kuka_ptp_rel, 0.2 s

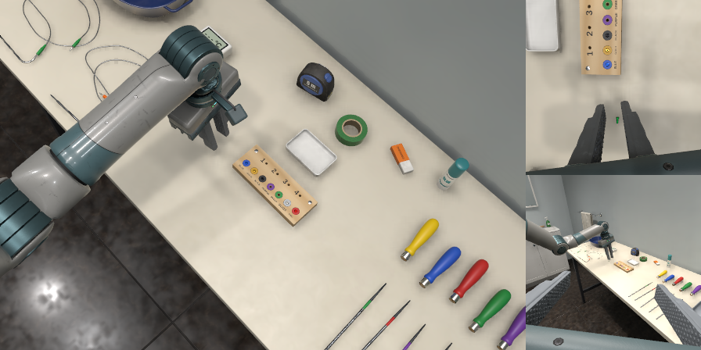R joints 47 23 -26 94 -71 83 -37, 596 -18 402, -18 95 -27, 97 13 -21, 128. L joints 8 44 39 68 30 -97 100, 403 806 46, 12 5 -99, -58 -80 -11, 24. Torso joints 828. Camera 440 331 934, 5 41 -91, 100 2 7

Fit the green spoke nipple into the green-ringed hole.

R: PTP_REL {A1 -0.03, A2 0.03, A3 0.02, A4 0.10, A5 0.01, A6 -0.02, A7 0.04}
L: PTP_REL {A1 1.73, A2 1.56, A3 -3.56, A4 -4.21, A5 0.14, A6 0.06, A7 -5.12}
